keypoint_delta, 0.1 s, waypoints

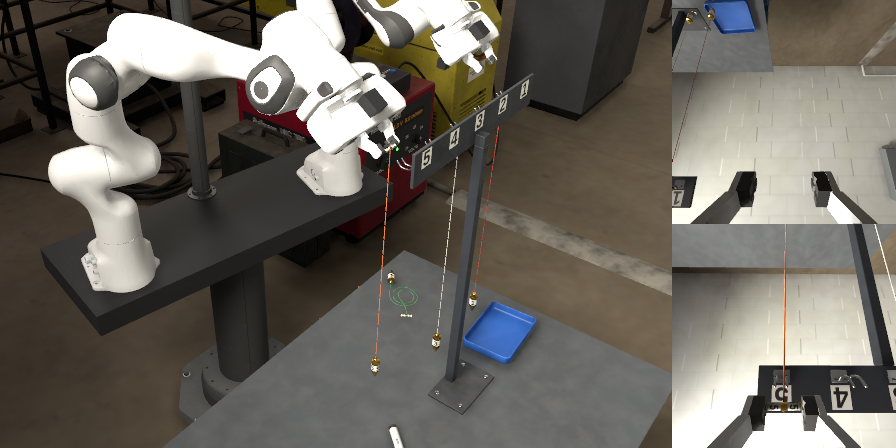R 85 618 1119, 63 59 -50, 62 0 78, 29. L 352 694 1660, 61 62 -49, 63 0 78, 46. Camera 1259, 0 57 82, 100 -1 0

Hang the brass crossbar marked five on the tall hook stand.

R505501493506500508493499492 L500500500
